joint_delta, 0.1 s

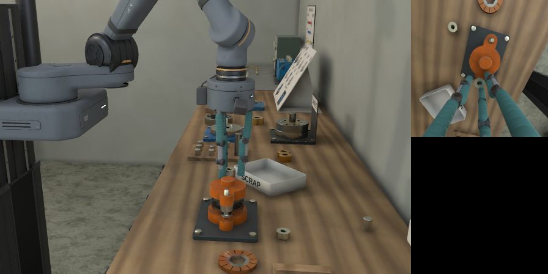R joints -24 54 32 109 -12 46 170, 509 -116 952, 0 0 -100, -53 -85 0, 36. Torso joints 803. Base. Camera 549 -1053 1295, -9 96 -28, 100 10 0

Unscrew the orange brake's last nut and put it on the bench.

R499501502501501495499500 B500500500
